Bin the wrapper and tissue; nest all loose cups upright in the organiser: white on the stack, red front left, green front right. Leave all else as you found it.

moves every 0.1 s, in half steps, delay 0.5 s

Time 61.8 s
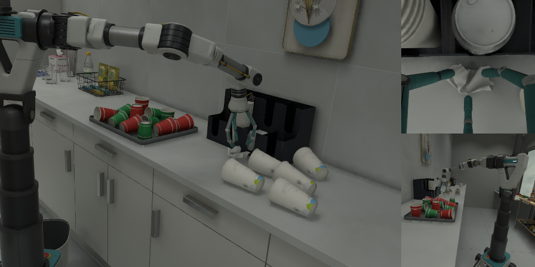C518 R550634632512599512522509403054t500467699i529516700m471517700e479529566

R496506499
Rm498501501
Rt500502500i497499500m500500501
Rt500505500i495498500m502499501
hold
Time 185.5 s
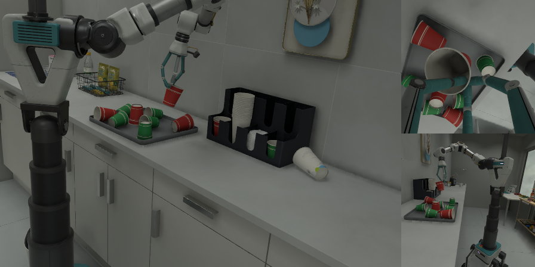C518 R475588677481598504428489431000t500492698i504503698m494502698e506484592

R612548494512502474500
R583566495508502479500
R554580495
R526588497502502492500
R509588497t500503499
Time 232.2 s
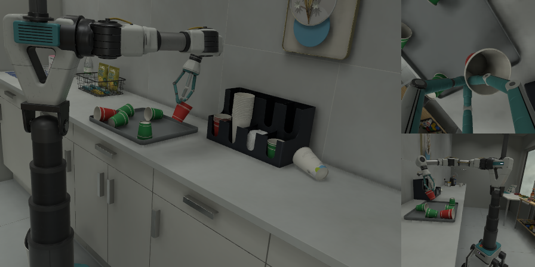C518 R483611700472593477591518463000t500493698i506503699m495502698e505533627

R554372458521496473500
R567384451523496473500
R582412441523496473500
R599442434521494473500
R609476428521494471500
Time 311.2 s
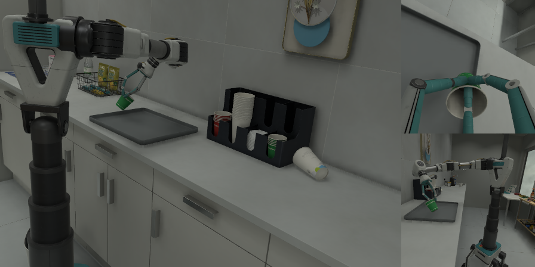C518 R413615733439579489454476585001t500492698i505502698m493504698e476548653

R583370395503508484500
R581370395501508484500
R581372397501508482500t500502499m503498499
R580382401501506484500i496499499m504498499
R580392405503506484500t500503499i495498499m504497499e546452407
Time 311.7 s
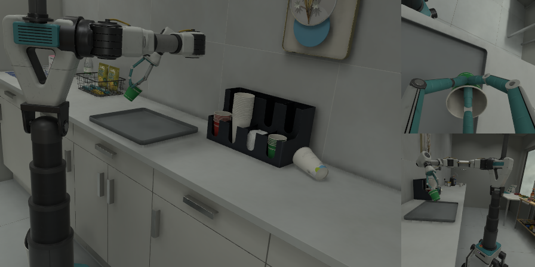C518 R426598719446584493455478586001t500492698i505502698m493504698e493538641

R589408405503506484500e541450404
R601424401503506484500t500502500i497499499m503498499e542464394
R616446397501506484500t500501500e542494387
R630466393503508484500e539518384
R640482394503508482500
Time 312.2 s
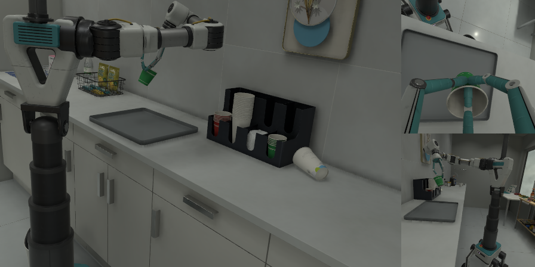C518 R444573698456590498457481588000t500493698i505502698m494504698e508526621

R645490391503508482500t500502499
R647494391503508482500t500504499i495498498m505497498
R647496391503508482500
R634498402503508482500
R612498417503506484500
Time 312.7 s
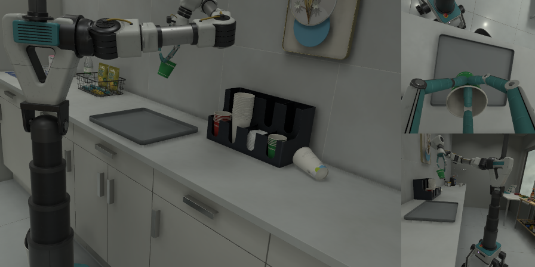C518 R468560678466594503460483590001t500493699i505502699m494503698e517521599

R592498429502504488500
R586502436502504488500
R602512432502506488500t500502499i497499499m503498499e496520428
R620526425505508485500e491512412
R634546421505508485500e487496398
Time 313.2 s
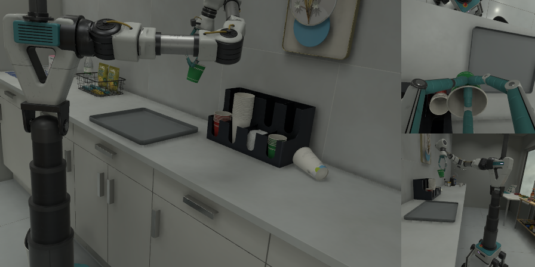C518 R498560657477597508464484592000t500493699i505502699m494503698e521530575

R639560425505508483500
R641574432506508481500
R642580438506508481500
R642586438506508481500i496498499m504498499e481484430
R641588440505510483500i496498498e481484444
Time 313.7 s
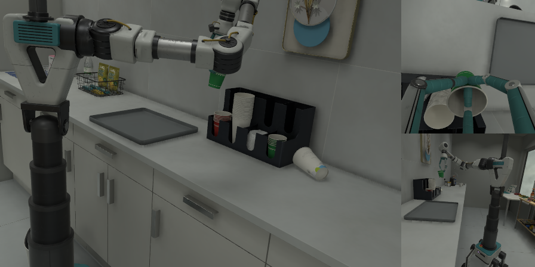C518 R520563644486598510466485593000t500493698i505502699m494504699e521536561

R639588439507510483500t500503499i495497498m505497498e486488456
R632588443507508483500
R615588451507506483500
R596588460504506487500i495498498
R565588471503504490500
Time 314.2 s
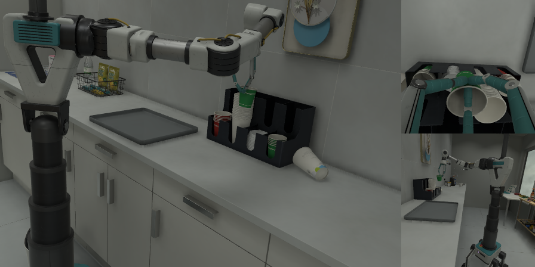C518 R551579630498599515470486594000t500493698i505502699m494504699e517535544

R541588481502504492500e501524504
R519584491e501528504
R506576495t500502500i497499499m503498499e502526507
R498564499e505518512
R496550501
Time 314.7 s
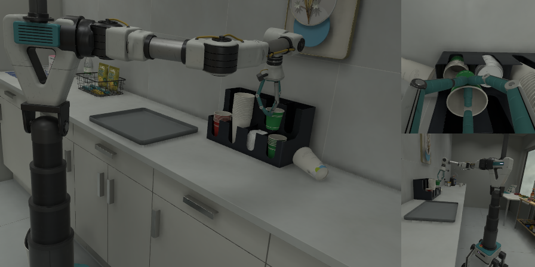C518 R576598620508598518473485595000t500493698i505502699m494503699e514534537

R496534501
R496520499t500501499i498499499m502499499
Rt500501500i499500500m501500500
Rt500499500i501500500m499500500
Rt500498500i501501500m499501500
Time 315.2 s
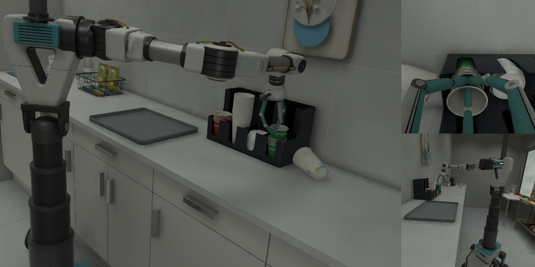C518 R581615618511598519474485595000t500493699i505502699m494504699e514538536

R496498501i502501500m498501500
Ri501501500
Rt500498500i502501500m498501500
R496498499t500497501m499500500
R494498498t500496501i502501500m498501500
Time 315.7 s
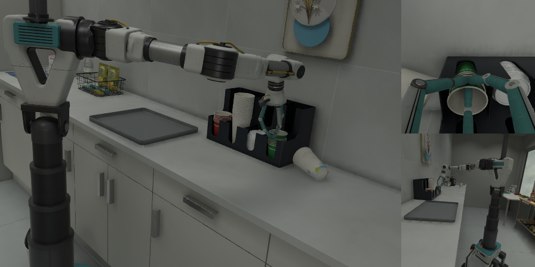C518 R581618618511598519474485595003t500492699i506503699m493504699e514539536

Rt500495501i504503500m498501500
Rt500495500
Rt500495500m498501500
Rt500498500
Rt500501500
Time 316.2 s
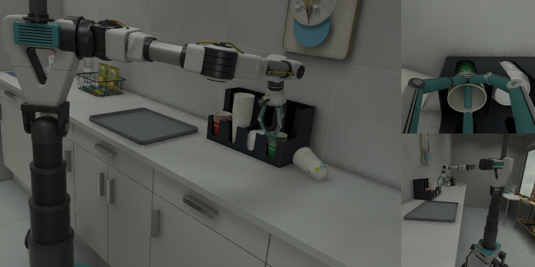C518 R581619618511598519474484595008t500490699i508504699m490505699e514539536

Rt500502500
hold
Rt500501500
hold
hold
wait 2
